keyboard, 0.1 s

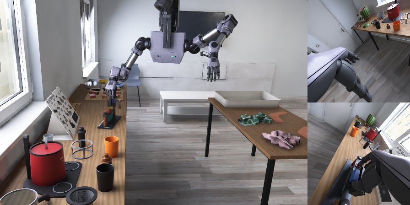R -294 561 1996, 2 100 -3, -19 -2 -98, 19, tips 14 23 124, 23 70 125, 5 45 63, -12 43 55, -28 40 51. L 386 337 1785, 0 100 0, 16 0 99, 96, tips 15 12 123, 26 -105 124, 5 -106 125, -16 -106 122, -40 -102 103. Base. Camera 743, 1 28 96, 100 -3 0

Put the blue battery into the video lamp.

R> x14 thumb -2 -11 2 index 1 11 3
